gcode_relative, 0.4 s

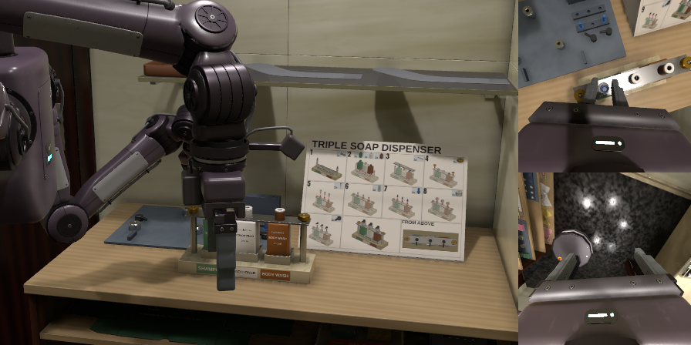R 390 -470 368, 0 0 -100, 0 -100 0, 110. L 468 359 198, 33 37 -87, 75 -66 0, 25. Base. Camera 304 -1304 721, 15 95 -28, 99 -16 1

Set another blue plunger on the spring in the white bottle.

T2 G91 G1 X12.5 Y35.9 Z-0.1
